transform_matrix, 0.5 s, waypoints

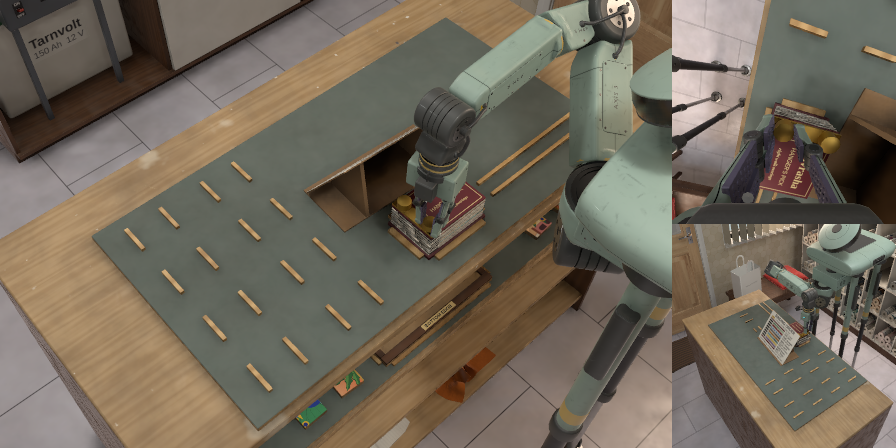R 465 104 103, 0 0 -100, 98 19 0, 24. Base. Camera 9 820 1198, 41 -44 -80, -73 -68 -1
matrix: -0.186 0.983 0.000 0.465 0.983 0.186 -0.001 0.104 -0.001 0.000 -1.000 0.103; gripper: 0.024
base: 0.000 0.000 0.000

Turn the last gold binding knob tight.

matrix: -0.495 0.869 -0.001 0.465 0.869 0.495 -0.001 0.104 0.000 -0.001 -1.000 0.103; gripper: 0.039
